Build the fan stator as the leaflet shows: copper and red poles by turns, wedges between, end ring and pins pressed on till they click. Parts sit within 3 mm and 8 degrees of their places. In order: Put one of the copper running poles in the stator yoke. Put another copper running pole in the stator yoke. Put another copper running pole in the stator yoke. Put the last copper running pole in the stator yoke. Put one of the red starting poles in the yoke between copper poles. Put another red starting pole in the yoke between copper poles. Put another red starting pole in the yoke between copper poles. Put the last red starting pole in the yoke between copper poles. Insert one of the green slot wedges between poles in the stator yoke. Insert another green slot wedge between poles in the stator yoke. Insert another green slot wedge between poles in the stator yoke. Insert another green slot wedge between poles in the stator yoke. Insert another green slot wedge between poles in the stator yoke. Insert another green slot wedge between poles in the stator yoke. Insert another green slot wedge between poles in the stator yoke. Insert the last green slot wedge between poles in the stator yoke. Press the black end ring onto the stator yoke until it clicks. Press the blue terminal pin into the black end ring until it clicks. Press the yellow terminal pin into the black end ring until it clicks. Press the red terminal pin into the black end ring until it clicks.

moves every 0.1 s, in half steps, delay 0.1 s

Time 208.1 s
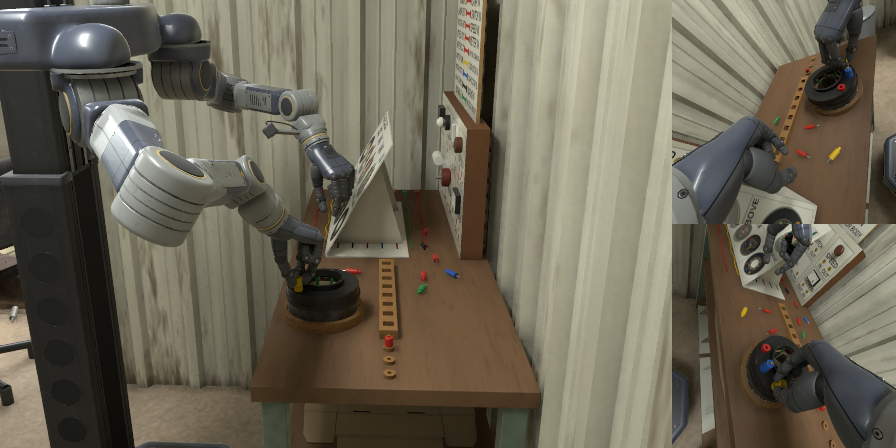C520 R482624528504600499572498569004t515536624i524553625m506557624r490543556l478542551e452557433 L496613592500600500433500574010t515471625i515435626m506457574r490460566l479461560e432562674

R500512496
R500508496
R500506496
R500504498
hold
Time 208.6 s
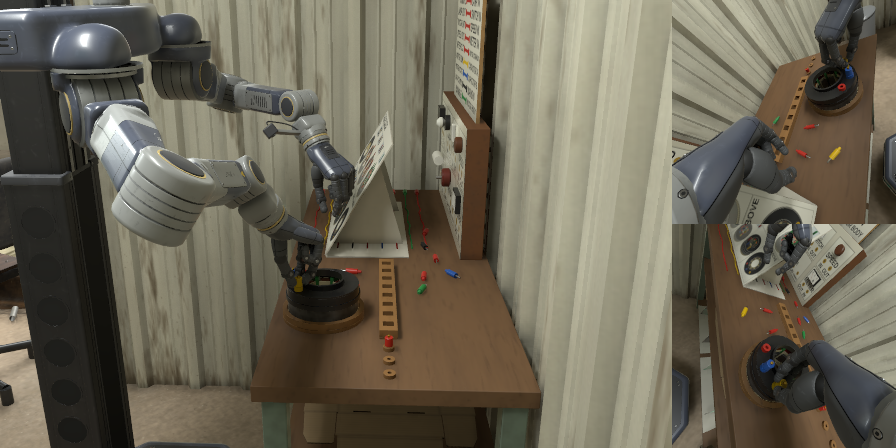C520 R482624528504600499572498569004t515536624i523554624m505557624r490543556l478542551e452557433 L496613592500600500433500574010t515471625i515435626m506457574r490460566l479461560e432562674

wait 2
Rt501508498i499497499m500496499
Rt500499500i500499500m500499500
Rt500498500i500501500m500501500
Rt500498500i500503500m500503500
Rt500497500i500504500m500504500
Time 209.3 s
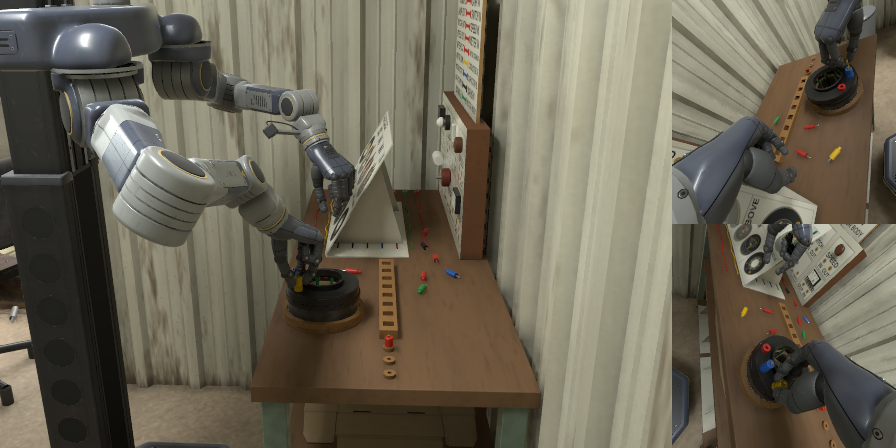C520 R482625528504600499572498569007t515534624i523554625m505558625r490543556l478542551e452557433 L496613592500600500433500574010t515471625i515435626m506457574r490460566l479461560e432562674

Rt500495500i500508500m500506500r500499502l500499501
Ri500509501m501507501r500496503l501497503
Ri500506500m501507501r500498506l500499504
Ri500504501m501507502r500499504l500499503
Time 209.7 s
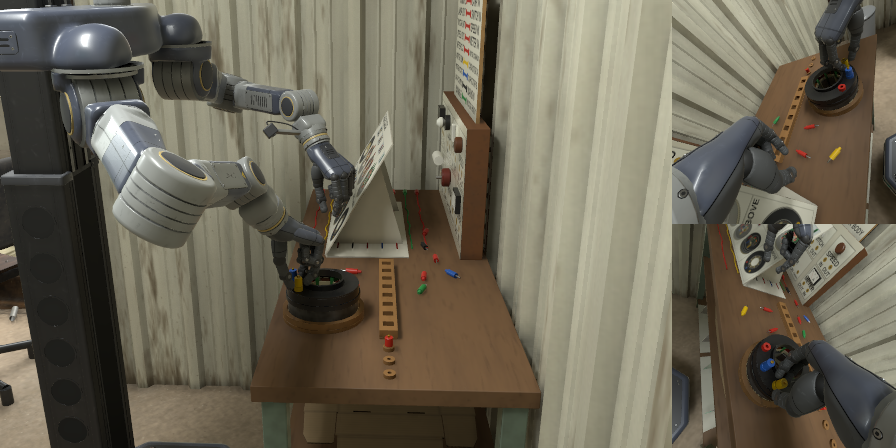C520 R482625527504600498573498569017t515529624i523562624m506562624r490540558l478540553e452557433 L496613592500600500433500574010t515471625i515435626m506457574r490460566l479461560e432562674

R500500500i501504501m501507502r500500503l500501504
Ri501504501r500500502l501499504
Ri501505501m501506502r500500502l501499504
R500492500m501506502r500500502
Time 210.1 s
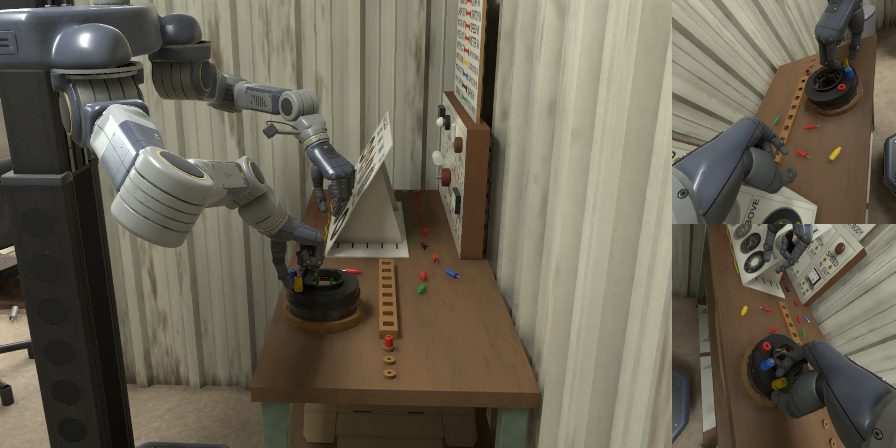C520 R482625527504600498573498569020t515529624i523563625m506565624r490540562l479539558e451557433 L496613592500600500433500575010t515471625i515435626m506457574r490460566l479461560e432562674

R502476500i501505502m500506503r500500502
R516468493r500500502
R535472478i500499500m499496500e504440496
R562482458500502502500i499497499r500500501e500422492
